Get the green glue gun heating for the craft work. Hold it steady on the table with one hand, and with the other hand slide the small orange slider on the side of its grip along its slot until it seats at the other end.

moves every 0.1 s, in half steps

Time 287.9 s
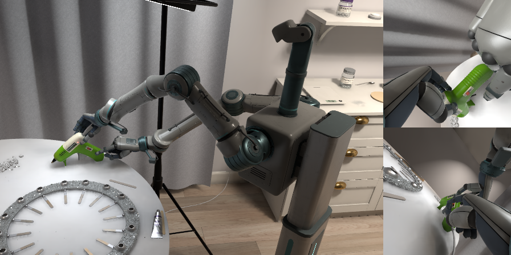C530 R438733573435576503425437482000t533578595i529610616m505529574r492526568l481528564e560679610 L410712574437574475528491404028t516479622i521436623m504436622r488440620l473439608e504624526

R526488493 L504500503t500504500i500496500m500496500r500495500l500495500
R528486489 L509490504t500509500i500486500m500486500r500486500l498483500
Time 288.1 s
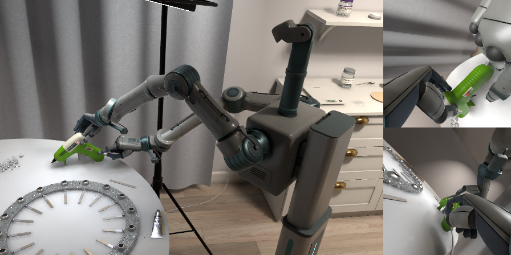C530 R440732572435576503425437482000t533578595i529610616m505529574r492526568l481528564e560676612 L410712574437574475528491404032t516481622i521435623m504434622r488438620l473437608e505624526

R529484491 L517474507t500520500i500475500m500478501r500472500l498477498
R531486490 L524456510t499527500i500468497m500469501r500471501l497472494
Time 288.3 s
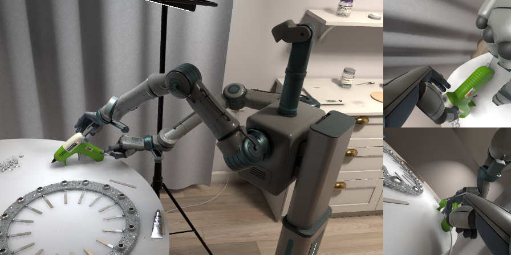C530 R443730571435576503425437482000t533578595i529610616m505529574r492526568l481528564e561673614 L412709575437574475528491404053t516490622i521422623m504423623r488425620l471423607e506622525

R531486490 L528442510i500475496m500474500r500470499l500477492
R528484489 L528430510m500482499l502485494
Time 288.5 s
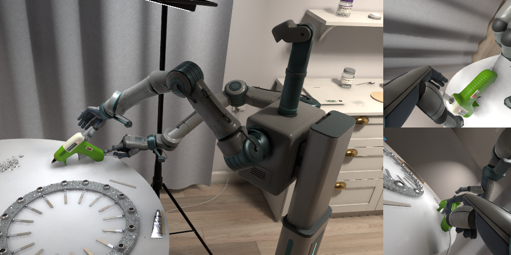C530 R447729570435576503425437482000t533578595i529610616m505529574r492526568l481528564e562671616 L415703576437574475528491404090t515507622i521402621m504403624r488405621l470407603e507618520

R528484489 L525424509l502492496
R526486490 L521426509499500498500i500498499
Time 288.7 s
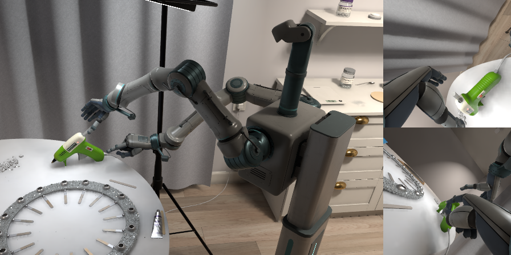C530 R450727569435576503425437482000t533578595i529610616m505529574r492526568l481528564e563668618 L418695577437574475528491404093t515510622i521397619m504396623r487396620l472400599e508615514

R523490492e509490513 L515432507r500499500l500498499e499492473
R518492495 L509442504e501492468
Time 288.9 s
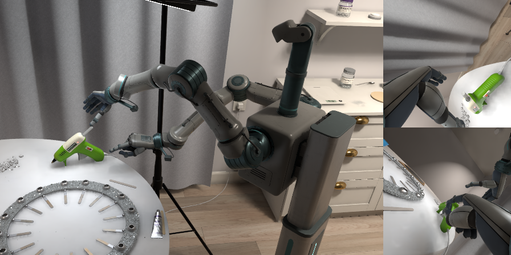C530 R453726568435576503425437482000t533578595i529610616m505529574r492526568l481528564e564666619 L420687578437574475528491404093t515510622i521397619m504395623r487395619l472399599e508614510

R514494497 L506456503e500496475
R509496495 L503474501e500498488
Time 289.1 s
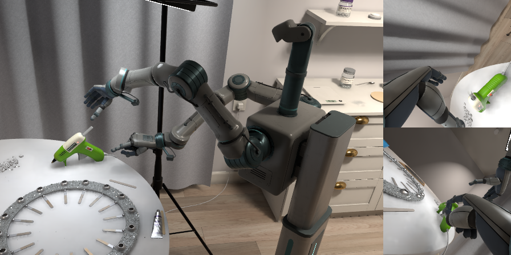C530 R454725567435576503425437482000t533578595i529610616m505529574r492526568l481528564e565666620 L420682578437574475527491404093t515510622i521397619m504395623r487395620l472398598e508613507

R504498498 L501492502e501500497
hold
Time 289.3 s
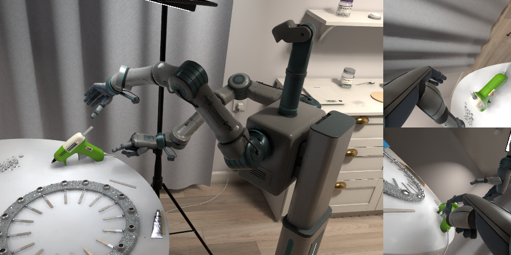C530 R455724567435576503425437482000t533578595i529610616m505529574r492526568l481528564e565665620 L421681578438574475527491404093t515510622i521397619m504395623r487395620l472398598e509613506

hold
hold
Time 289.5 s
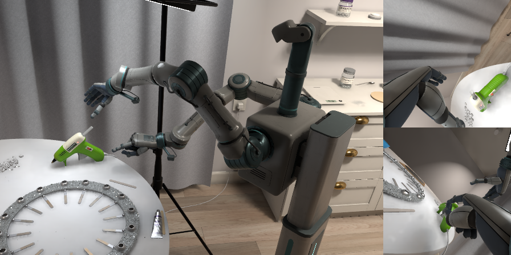C530 R455725567435576503425437482000t533578595i529610616m505529574r492526568l481528564e565665620 L420681579438574475527491404093t515510622i521397619m504395623r487395620l472398598e508613506

hold
hold
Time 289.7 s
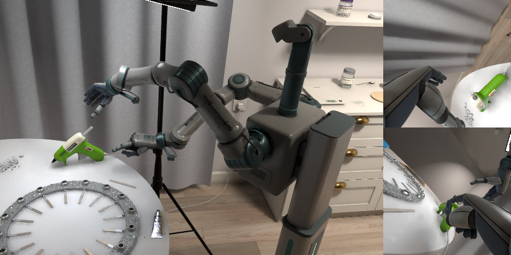C530 R455724567435576503425437482000t533578595i529610616m505529574r492526568l481528564e565665620 L420681579438574475528491404093t515510622i521397619m504395623r487395620l472398598e508613506

R500500500
L500500500
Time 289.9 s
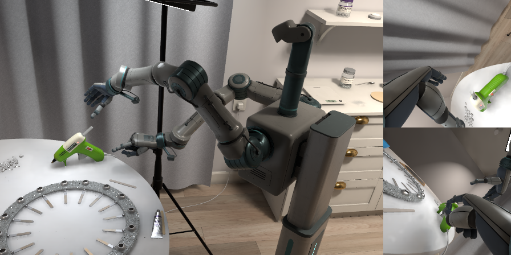C530 R455724567435576503425437482000t533578595i529610616m505529574r492526568l481528564e565665620 L420681579438574475528491404093t515510622i521397619m504395623r487395620l472398598e508613506

hold
hold
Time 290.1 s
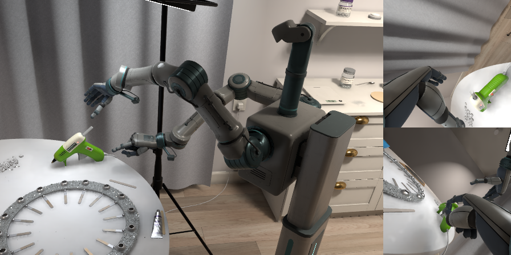C530 R455724567435576503425437482000t533578595i529610616m505529574r492526568l481528564e565665620 L420681579438574475528491404093t515510622i521397619m504395623r487395620l472398598e508613506

done
